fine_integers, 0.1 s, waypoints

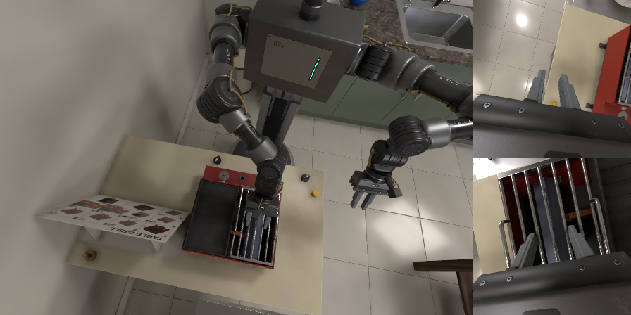R 641 61 159, 49 7 -87, 15 -99 0, 54. L 491 361 274, 49 9 -87, 18 -98 0, 25. Base. Camera 827 7 1027, -43 -11 -90, -33 94 5
64114,6134,15904,-29918,-2309,-7962,5409,49073,36065,27352,-29769,-2642,-7996,2479,0,0,0

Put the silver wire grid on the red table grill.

64066,6065,15751,-29922,-2050,-8035,4418,49000,35972,27396,-29767,-2644,-8005,2479,-39,0,-9
